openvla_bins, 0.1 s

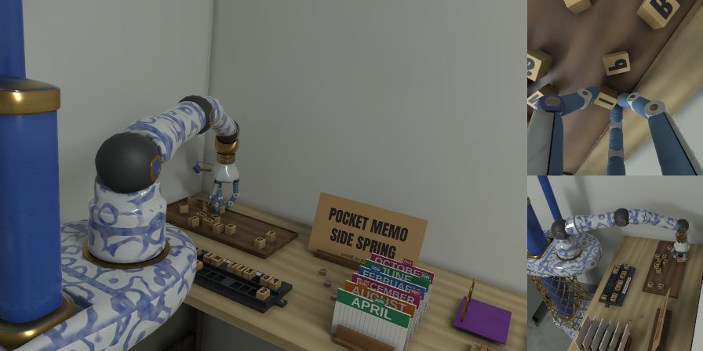R -134 94 1567, -9 93 35, 54 -25 81, 21, tips 0 -33 147, 9 7 147, -8 7 147. Base. Camera 611, 10 -95 -30

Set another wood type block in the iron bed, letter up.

128 128 128 128 128 128 10 128 128 128 128 128 128 128 128 128 128 128 128
